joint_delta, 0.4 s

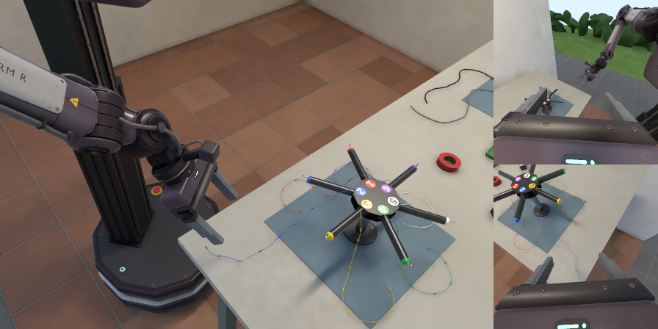R joints 44 101 -107 132 12 -33 -97, 337 -364 989, 61 -4 -79, -6 -100 0, 88. L joints 70 58 -59 106 -55 45 -125, 459 59 1310, -14 -92 -36, -99 16 -3, 110. Torso joints 901. Camera 418 -737 1547, -8 67 -74, 98 17 5

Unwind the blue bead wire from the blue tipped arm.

R550544494532445506515500 L500499499499500499500500
